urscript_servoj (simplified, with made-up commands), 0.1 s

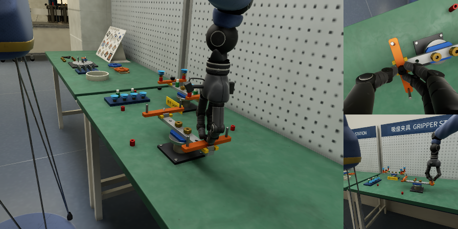R joints 79 77 -94 115 -77 -9 55, 570 -544 129, 0 -1 -100, 32 95 0, 10, tips 0 -17 176, 15 17 178, -15 14 178. Torso joints 837. Base. Camera 152 -1046 446, 46 80 -38, 88 -48 6
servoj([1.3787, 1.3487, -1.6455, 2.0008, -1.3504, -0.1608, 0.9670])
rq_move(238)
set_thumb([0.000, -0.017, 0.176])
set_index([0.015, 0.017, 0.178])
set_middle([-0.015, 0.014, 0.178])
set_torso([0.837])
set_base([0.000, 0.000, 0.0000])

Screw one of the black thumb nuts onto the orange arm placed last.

servoj([1.3894, 1.3510, -1.6592, 2.0055, -1.3456, -0.1615, 1.3698])
rq_move(255)
set_thumb([0.000, 0.001, 0.169])
set_index([0.015, 0.003, 0.173])
set_middle([-0.015, 0.000, 0.172])
